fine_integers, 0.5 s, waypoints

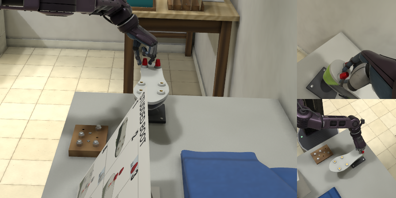R 594 43 968, 0 0 -100, 100 1 0, 10, tips 10 23 105, 17 54 105, 5 37 60, -8 33 54, -18 33 48. Base. Camera 583 -1344 1499, 2 90 -43, 100 0 4
59407,4297,96791,22117,22306,-29,984,985,2329,10479,1667,5440,10540,513,3706,5992,-803,3303,5449,-1764,3320,4836,0,0,0

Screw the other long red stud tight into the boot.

59396,4269,96796,22118,22300,-30,0,1263,4253,10257,1779,3555,10098,511,3698,5992,-806,3306,5416,-1732,3322,4793,-20,-12,-3
